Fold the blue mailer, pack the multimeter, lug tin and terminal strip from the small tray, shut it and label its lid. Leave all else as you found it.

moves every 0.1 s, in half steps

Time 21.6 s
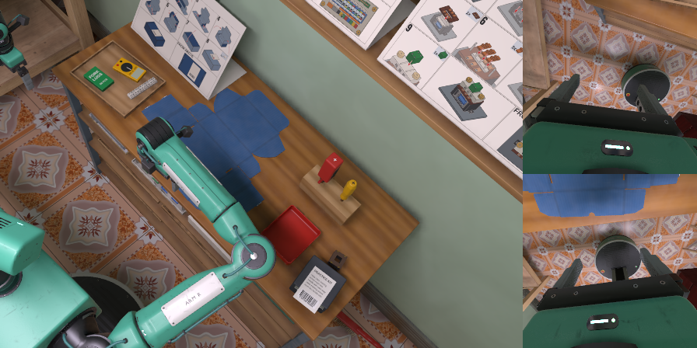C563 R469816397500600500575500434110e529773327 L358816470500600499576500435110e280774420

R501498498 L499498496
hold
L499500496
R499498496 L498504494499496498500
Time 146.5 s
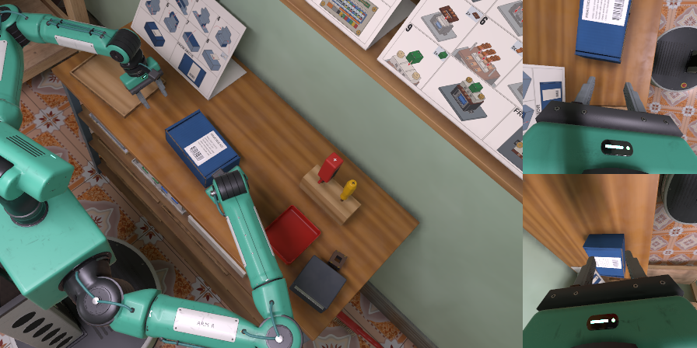C563 R513823396496589546425528440055e544778283 L459824462535592484424518437055e354795498

done
